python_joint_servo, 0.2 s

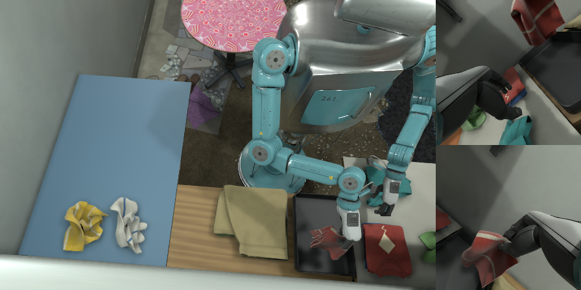R joints 40 6 -52 95 -10 -86 56, 535 -29 269, 23 -2 -97, 97 -9 23, 4, tips 20 36 125, 22 55 127, 5 54 124. L joints 4 37 -35 115 1 -55 43, 416 197 143, 17 -2 -99, -98 14 -17, 48, tips 15 -15 125, 21 -78 126, 4 -78 126. Torso joints 438. Base. Camera 585 -457 1213, -40 5 -92, 9 100 2
right.servo_j([0.696, 0.098, -0.901, 1.659, -0.166, -1.500, 0.982])
right.gripper.move(0.004)
right.move_thumb(0.020, 0.036, 0.125)
right.move_index(0.022, 0.055, 0.127)
right.move_middle(0.005, 0.054, 0.124)
left.servo_j([0.071, 0.642, -0.608, 2.012, 0.011, -0.967, 0.746])
left.gripper.move(0.048)
left.move_thumb(0.015, -0.015, 0.125)
left.move_index(0.021, -0.078, 0.126)
left.move_middle(0.004, -0.078, 0.126)
torso.move(0.438)
base.move(0.000, 0.000, 0.000)

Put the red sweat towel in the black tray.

right.servo_j([0.731, 0.039, -0.905, 1.513, -0.204, -1.433, 1.015])
right.gripper.move(0.000)
right.move_thumb(0.019, 0.066, 0.110)
right.move_index(0.019, 0.031, 0.115)
right.move_middle(0.004, 0.047, 0.120)
